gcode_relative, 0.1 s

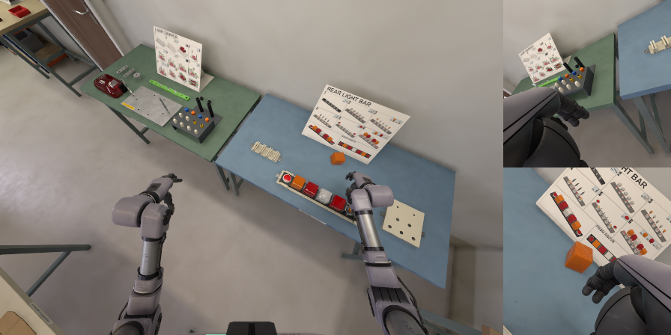R 472 -471 111, -1 0 -100, 94 -33 -1, 69, tips 15 5 124, 24 89 125, 5 89 125, -11 40 66, -27 37 59. L 401 309 232, 0 0 -100, -100 0 0, 96, tips 15 12 123, 26 -105 124, 5 -106 125, -16 -106 122, -40 -102 103. Base. Head 0 66. Camera 220 0 892, 41 0 -91, 0 -100 0

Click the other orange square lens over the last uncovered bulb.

T1 G91 G1 X0.0 Y-0.9 Z-8.2 A0.1 B-0.2 C0.7 S68.5
